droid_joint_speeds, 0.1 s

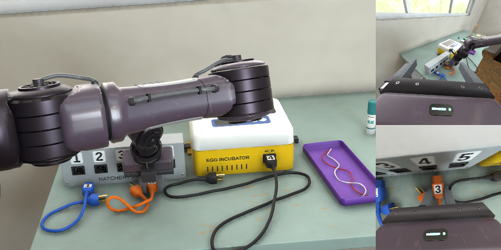R joints 78 87 -98 113 -51 -22 -59, 453 -418 15, 39 -9 -92, -21 -98 0, 26. L joints 47 37 -31 140 -60 -24 -84, 402 -59 344, 45 -85 -27, -88 -47 1, 110. Torso joints 682. Camera -641 -266 686, 88 -20 -42, -25 -97 -6

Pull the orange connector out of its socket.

[0.00, -0.01, 0.00, 0.00, -0.01, 0.00, 0.01, 0.60, -0.01, 0.01, 0.01, -0.01, 0.01, 0.01, -0.01, 0.00, -0.001]
